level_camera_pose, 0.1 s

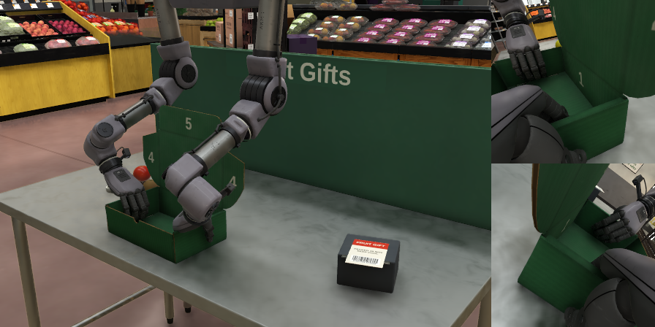R -317 601 1415, 7 100 1, 75 -4 -66, 4, tips 15 48 121, 22 67 124, 5 68 123, -13 69 121, -33 73 109. L -107 592 1239, 30 89 35, 70 4 -71, 5, tips 17 -40 123, 22 -60 124, 5 -59 124, -12 -58 122, -30 -58 109. Base. Camera 1423, -1 31 95, 100 2 0
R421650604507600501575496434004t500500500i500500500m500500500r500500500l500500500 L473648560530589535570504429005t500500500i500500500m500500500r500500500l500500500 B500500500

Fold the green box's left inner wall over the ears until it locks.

R422650603511599497575489434000t506527485i499488496m500498499r500497499l500499500 L474649560532588536570504429000t502487495i500506498m500503499r500502499
